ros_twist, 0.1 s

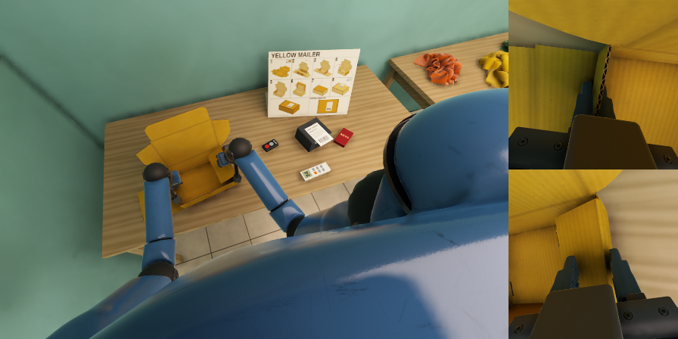R 542 -104 83, 44 18 -88, 6 -98 -17, 43. L 562 130 19, 27 0 -96, -2 -100 0, 7. Base. Camera 87 -27 831, 43 -20 -88, -42 -91 0

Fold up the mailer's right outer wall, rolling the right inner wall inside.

right_twist: {linear: {x: 0.004, y: -0.002, z: -0.033}, angular: {x: -0.11, y: -0.03, z: -0.02}}
right_gripper: {position: 0.042}
left_twist: {linear: {x: 0.000, y: 0.000, z: 0.000}, angular: {x: 0.00, y: 0.00, z: 0.00}}
left_gripper: {position: 0.000}
cmd_vel: {linear: {x: 0.000, y: 0.000}, angular: {z: 0.00}}
